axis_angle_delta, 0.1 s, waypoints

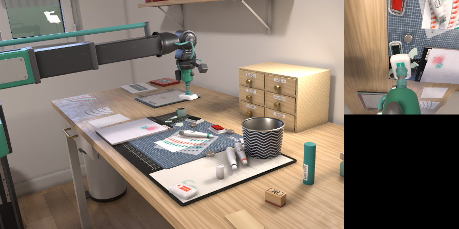R 99 818 108, 0 0 -100, 32 -95 0, 0. Camera 1117 198 415, -84 45 -30, 50 87 -8

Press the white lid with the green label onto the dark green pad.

position: 0.2 1.9 -1.4; rotation: 0.72 -0.10 -0.69 0.2
